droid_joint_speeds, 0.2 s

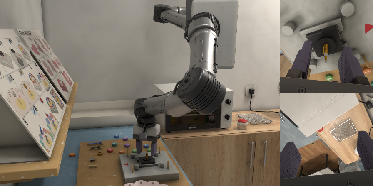R joints 108 31 72 121 72 89 26, 48 -622 488, 0 0 -100, 0 -100 0, 94. L joints -17 67 -30 130 39 -73 137, 225 347 95, 0 0 -100, 100 -7 0, 46. Torso joints 492. Base. Camera -22 1325 542, 26 -94 -21, -96 -27 -1

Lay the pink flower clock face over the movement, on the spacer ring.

[0.00, 0.00, 0.00, 0.01, 0.00, 0.00, 0.00, 0.00, -0.32, 0.53, 0.25, 0.22, 0.21, 0.30, 0.15, 0.09, 0.000, 0.000, 0.000, 0.00]
